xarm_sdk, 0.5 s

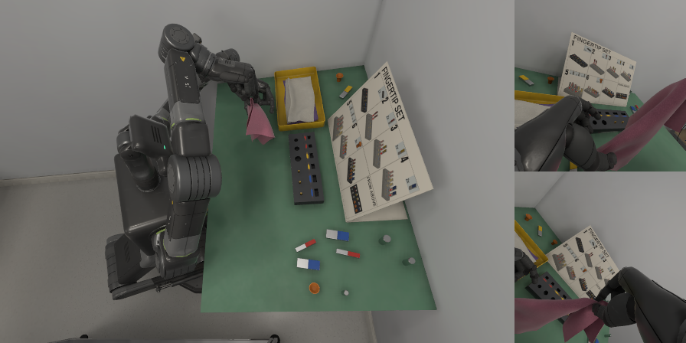R 462 37 332, 10 -35 -93, 95 -24 20, 0, tips 15 42 124, 16 57 125, 7 45 63, -10 43 56, -22 41 51. L 503 125 171, -32 -82 -47, -93 36 0, 42, tips 16 -8 124, 15 -86 126, 6 -43 74, -10 -40 66, -21 -39 60. Base. Camera 366 -441 846, 5 46 -89, 92 -38 -14
right.set_servo_cartesian([461.9, 36.6, 331.8, 168.1, 17.9, 71.9])
right.set_gripper_position(0)
right.move_thumb(15.2, 41.7, 123.8)
right.move_index(15.9, 56.9, 125.4)
right.move_middle(6.6, 44.8, 63.4)
right.move_ring(-10.2, 42.7, 56.1)
right.move_little(-22.3, 41.3, 51.0)
left.set_servo_cartesian([502.9, 124.7, 170.7, -179.8, -62.0, -111.3])
left.set_gripper_position(370)
left.move_thumb(15.6, -7.8, 124.4)
left.move_index(15.2, -85.9, 125.8)
left.move_middle(6.1, -43.1, 74.1)
left.move_ring(-9.9, -40.1, 66.2)
left.move_little(-21.3, -38.9, 59.6)
base.move(0.0, 0.0, 0.0)

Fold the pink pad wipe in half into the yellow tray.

right.set_servo_cartesian([461.9, 36.6, 331.9, 168.0, 17.8, 71.8])
right.move_thumb(15.5, 48.3, 121.6)
right.move_index(16.9, 49.7, 123.2)
right.move_middle(6.5, 44.9, 63.6)
right.move_ring(-10.7, 43.0, 56.2)
right.move_little(-21.9, 41.2, 51.0)
left.set_servo_cartesian([510.3, 139.8, 177.1, -179.9, -61.9, -111.3])
left.set_gripper_position(368)
left.move_thumb(15.4, -8.3, 124.6)
left.move_index(15.4, -85.5, 125.9)
left.move_middle(6.1, -43.2, 74.2)
left.move_ring(-10.0, -40.1, 65.8)
left.move_little(-21.0, -38.8, 59.6)
base.move(0.0, -0.1, 0.0)
